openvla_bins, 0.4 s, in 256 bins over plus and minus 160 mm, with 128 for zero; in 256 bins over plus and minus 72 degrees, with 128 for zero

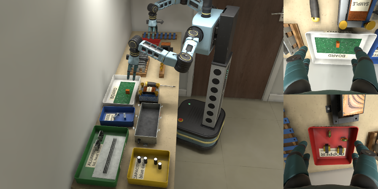R 94 -507 2087, 3 79 61, -27 59 -76, 112, tips 19 -66 131, 19 66 131, -19 66 131, -19 -66 131. L -59 -148 1607, -10 73 68, -14 66 -73, 112, tips 18 66 131, 19 -65 131, -19 -65 131, -19 65 131. Base. Camera 1069, -5 -77 -64

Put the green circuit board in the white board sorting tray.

128 128 128 128 128 128 255 128 128 128 128 128 128 128 128 128 128 128 128 132 127 129 128 128 128 255 128 128 128 128 128 128 128 128 128 128 128 128 128 128 128
